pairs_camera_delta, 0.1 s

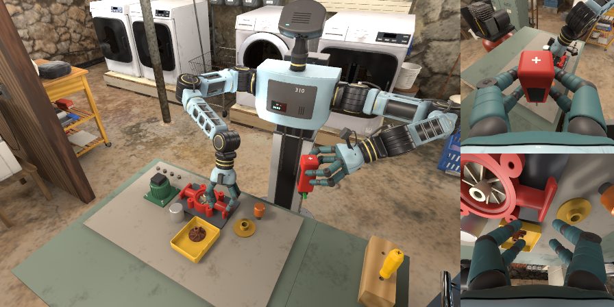R -30 171 892, -8 95 29, 97 15 -21, 44, tips 18 -30 131, 19 31 131, -19 28 131, -19 -28 131. L 219 47 714, -89 35 29, 3 -60 80, 35, tips 18 24 130, 19 -27 131, -19 -27 131, -19 24 131. Base. Camera 766, -2 -80 -60

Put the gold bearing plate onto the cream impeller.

R: position x=+56 y=+31 z=-28 rotation rx=+4.9 ry=-1.6 rz=-2.9 grip=-1 thumb thumb_x=+0 thumb_y=+0 thumb_z=+0 index index_x=+0 index_y=+0 index_z=+0 middle middle_x=+0 middle_y=+1 middle_z=+0 ring ring_x=+0 ring_y=-1 ring_z=+0 | L: position x=+1 y=-1 z=+0 rotation rx=-0.1 ry=+0.0 rz=+0.1 grip=-15 thumb thumb_x=+0 thumb_y=-30 thumb_z=-14 index index_x=+1 index_y=+46 index_z=-28 middle middle_x=+1 middle_y=+46 middle_z=-28 ring ring_x=+1 ring_y=-44 ring_z=-27 | base forward=+0 left=+0 turn_left=+0.0
